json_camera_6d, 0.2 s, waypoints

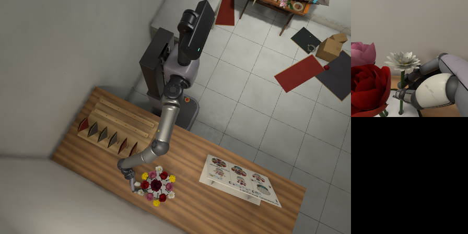R -178 428 1199, 87 39 30, -41 91 -1, 0, tips 13 35 104, 18 47 106, 3 43 106, -11 39 102. Base. Camera 1427, 1 -23 -97
{"arm": {"position": [-0.178, 0.428, 1.199], "rotation": [0.276, 0.116, -0.954, -0.406, 0.914, -0.006], "gripper": 0.000, "thumb": [0.013, 0.035, 0.104], "index": [0.018, 0.047, 0.106], "middle": [0.003, 0.043, 0.106], "ring": [-0.011, 0.039, 0.102]}, "base": [0.000, 0.000, 0.000]}

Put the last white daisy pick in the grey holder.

{"arm": {"position": [-0.169, 0.432, 1.209], "rotation": [0.277, 0.118, -0.954, -0.406, 0.914, -0.005], "gripper": 0.000, "thumb": [0.014, 0.040, 0.103], "index": [0.017, 0.043, 0.104], "middle": [0.003, 0.042, 0.105], "ring": [-0.011, 0.039, 0.102]}, "base": [0.000, 0.000, 0.000]}
